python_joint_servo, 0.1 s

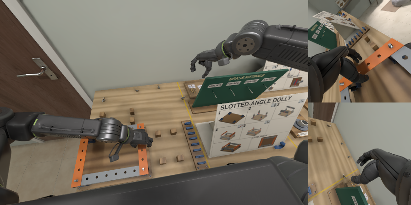R joints 123 73 -120 117 90 -51 15, 491 -262 310, 0 0 -100, 86 50 0, 40, tips 12 13 104, 20 66 106, 5 66 105, -8 34 55, -18 32 50. L joints 73 41 -111 134 50 -43 13, 280 22 99, 1 4 -100, 0 100 4, 48, tips 12 -9 104, 20 -69 105, 5 -69 105, -9 -34 54, -19 -34 48. Torso joints 784. Base. Head -9 54. Camera 125 -12 644, 57 -9 -81, -15 -99 0
right.servo_j([2.155, 1.266, -2.098, 2.051, 1.573, -0.894, 0.267])
right.gripper.move(0.040)
right.move_thumb(0.012, 0.013, 0.104)
right.move_index(0.020, 0.066, 0.106)
right.move_middle(0.005, 0.066, 0.105)
right.move_ring(-0.008, 0.034, 0.055)
right.move_little(-0.018, 0.032, 0.050)
left.servo_j([1.279, 0.722, -1.940, 2.330, 0.869, -0.745, 0.221])
left.gripper.move(0.048)
left.move_thumb(0.012, -0.009, 0.104)
left.move_index(0.020, -0.069, 0.105)
left.move_middle(0.005, -0.069, 0.105)
left.move_ring(-0.009, -0.034, 0.054)
left.move_little(-0.019, -0.034, 0.048)
torso.move(0.784)
base.move(0.000, 0.000, 0.000)
head.move(-0.150, 0.950)

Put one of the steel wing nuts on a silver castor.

right.gripper.move(0.041)
right.move_ring(-0.008, 0.034, 0.056)
right.move_little(-0.017, 0.033, 0.050)
left.servo_j([1.351, 0.760, -1.911, 2.372, 0.959, -0.765, 0.216])
left.gripper.move(0.032)
left.move_thumb(0.013, -0.025, 0.103)
left.move_index(0.020, -0.061, 0.105)
left.move_middle(0.005, -0.061, 0.104)
left.move_little(-0.018, -0.034, 0.049)
